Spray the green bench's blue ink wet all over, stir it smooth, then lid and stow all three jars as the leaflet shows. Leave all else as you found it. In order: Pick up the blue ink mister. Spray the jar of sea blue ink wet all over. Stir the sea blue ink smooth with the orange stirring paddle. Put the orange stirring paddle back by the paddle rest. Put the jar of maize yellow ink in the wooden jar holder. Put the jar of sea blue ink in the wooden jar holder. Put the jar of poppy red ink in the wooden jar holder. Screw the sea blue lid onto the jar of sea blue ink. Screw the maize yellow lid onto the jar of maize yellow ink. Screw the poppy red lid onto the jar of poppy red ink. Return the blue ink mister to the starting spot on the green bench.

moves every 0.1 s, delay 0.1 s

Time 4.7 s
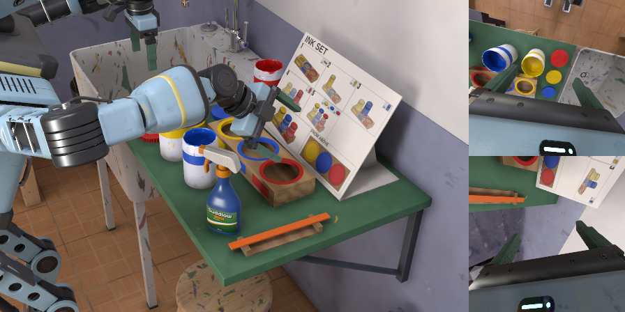C536 R529686527572567518537442573110e433644465 L440681608500600500455500590110e400659666

hold
R499499501500499500500
R497498504498496499500
R494496508494491498500
R491495513491486497500
R489493517489482495500
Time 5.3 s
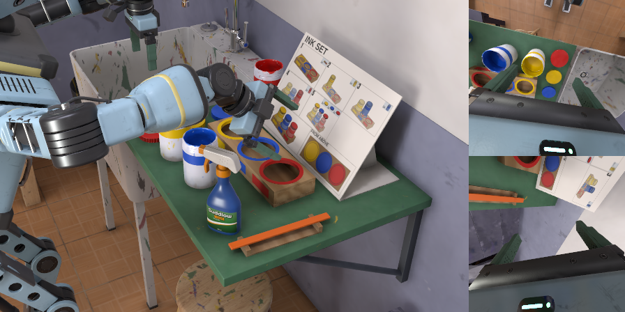C536 R527685529571567520531444577110e432643465 L440681608500600500455500590110e400659666

R487492519487479494500
R484492520485477493500e495492501
R483492520485476492500e494491501
R483492519485477491500e495493500
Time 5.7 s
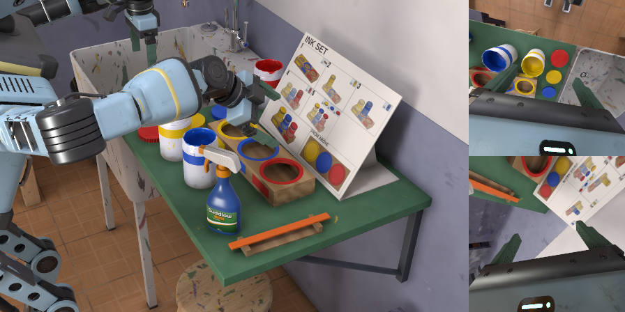C536 R522682537569566528501460592110e431641465 L440681608500600500455500590110e400659666

R483492518486478491500e496494500
R485494516488480492500e496495500
R488496512490484493500
R491497509493489495500
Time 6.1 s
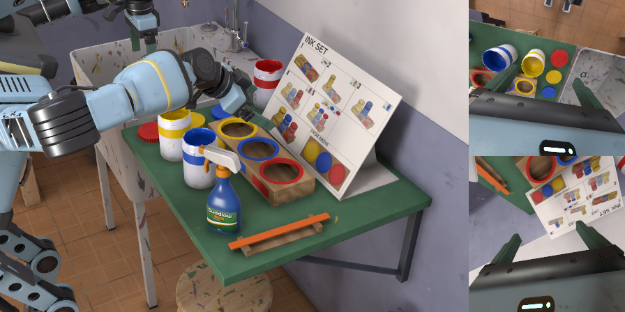C536 R515679545567565537466482592110e429638465 L440681608500600500455500590110e400659665

R495497505496493497500
R498499502
hold
hold
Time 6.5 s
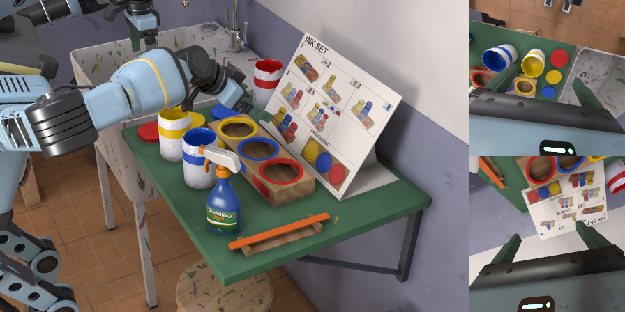C536 R512678547565564540455491589110e428638465 L440681608500600500455500590110e400659665

R494500496499504503500
R487499490498508507500
R477497483496515514500
R469497476495521519500
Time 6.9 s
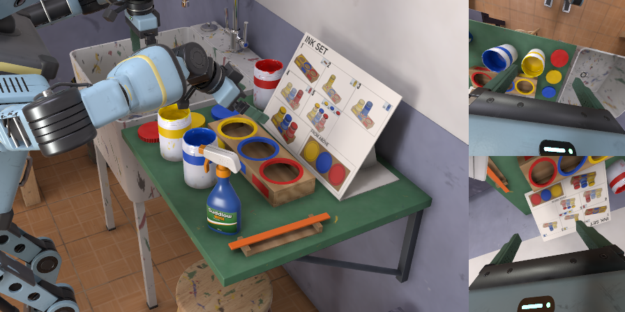C536 R510678545564568535461490591110e427637465 L440681608500600500455500590110e400659665

R463496471496524523500
R460496469497525525500
R460497466499526526500
R462499464502527526500
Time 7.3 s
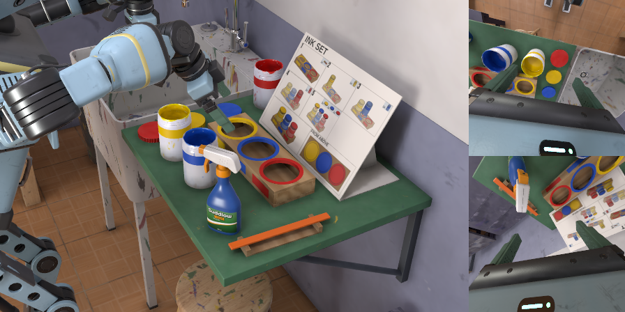C536 R494676534548587512497487599110e420629466 L440681608500600500455500590110e400659665

R464500462505528526500
R466501461507528526500e486509484
R469503464510528525500e486515481
R474507469513529523500e488522479
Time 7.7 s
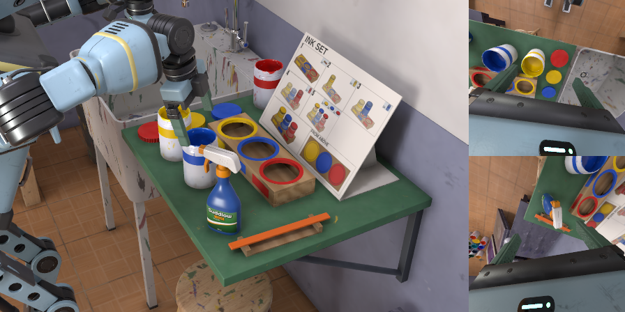C536 R479675518516599506542488590110e414630461 L440681608500600500455500590110e400659666

R482517478515528522500e493527480
R491526488517528520500
R501535498519528518500
R507540505520527516500
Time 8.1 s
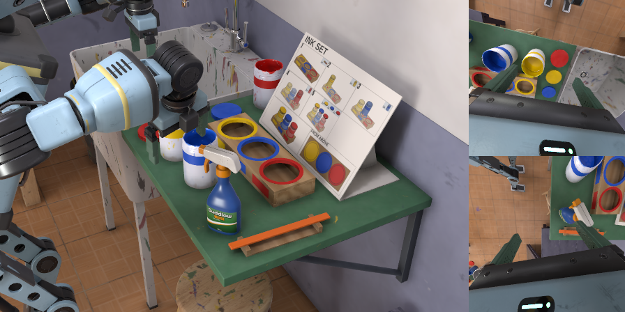C536 R470682508492596528579489561110e410641452 L440681608500600500455500590110e400659666

R511541509521526513500
R513540509522526510500
R514540508522526507500
R514539507522526505500
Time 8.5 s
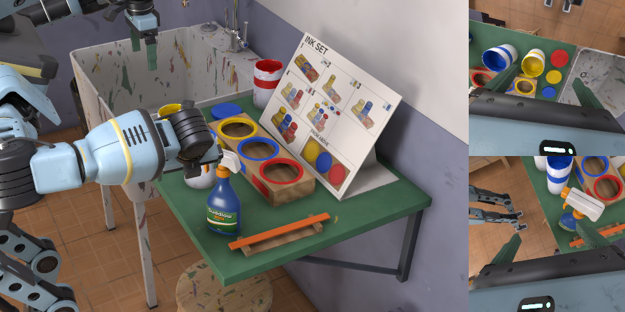C536 R474700511492579560597493522110e409652447 L440681608500600500455500590110e400659666

R515538507523525503500
R516536506522525501500
R516534504520524499500
R514532502518521497500
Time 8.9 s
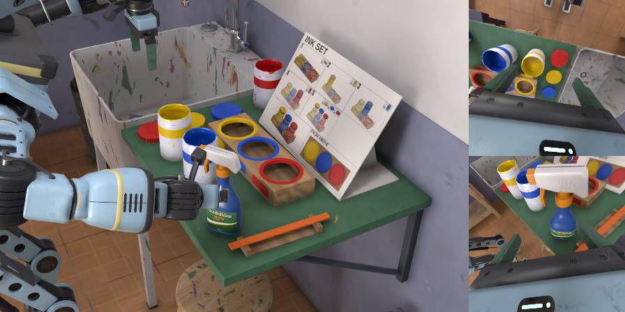C536 R481717514516555582598498483110e405658444 L440681608500600500455500590110e400659666

R510525501514516497500
R507517500509511498500
R503509500504506499500
hold
